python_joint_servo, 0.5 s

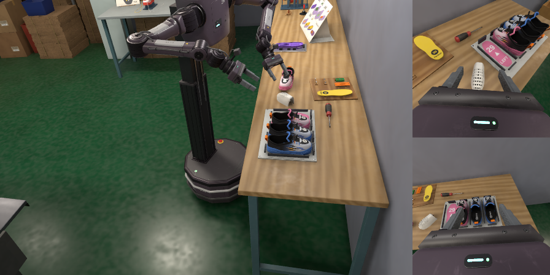R joints 99 108 -108 130 -28 -10 -93, 487 -351 341, 79 21 -57, 26 -97 0, 82. L joints 59 57 -109 122 9 -43 -108, 450 81 159, 67 -37 -64, -49 -87 0, 82. Torso joints 871. Base. Camera 1047 -1553 1061, -47 65 -60, 85 51 -12
right.servo_j([1.729, 1.889, -1.892, 2.263, -0.495, -0.178, -1.625])
right.gripper.move(0.082)
left.servo_j([1.022, 0.990, -1.894, 2.129, 0.161, -0.744, -1.887])
left.gripper.move(0.082)
torso.move(0.871)
base.move(0.000, 0.000, 0.000)

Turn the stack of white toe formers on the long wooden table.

right.servo_j([1.729, 1.890, -1.890, 2.268, -0.497, -0.181, -1.623])
left.servo_j([1.021, 0.996, -1.896, 2.131, 0.167, -0.737, -1.891])
base.move(-0.004, 0.010, 0.000)
